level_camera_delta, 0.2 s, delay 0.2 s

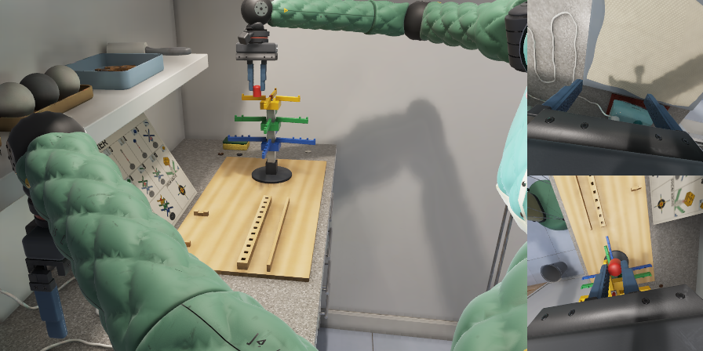R -25 316 1370, -2 99 -14, -99 0 17, 21. L -250 397 524, 0 100 0, -14 0 -99, 110. Base. Camera 642, -1 40 92, 100 2 0

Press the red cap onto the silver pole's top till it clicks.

R534501585500500500479 L500500500500500500500 B500500500
